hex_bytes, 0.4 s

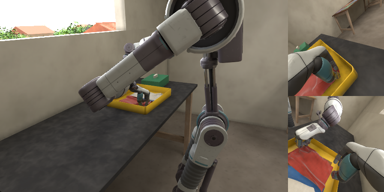R -155 413 1437, 0 100 0, -51 0 -86, 29, tips 21 34 153, 30 83 154, 6 83 154. L -19 538 1252, 2 100 0, -75 2 -66, 0, tips 22 -44 154, 24 -72 155, 8 -54 90. Base. Camera 565, -1 35 94, 100 3 0

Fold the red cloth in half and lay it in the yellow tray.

800800800800800800C278008008008008008008008008008047FD77E800800800F508008288017FD7D580280180181E800800800
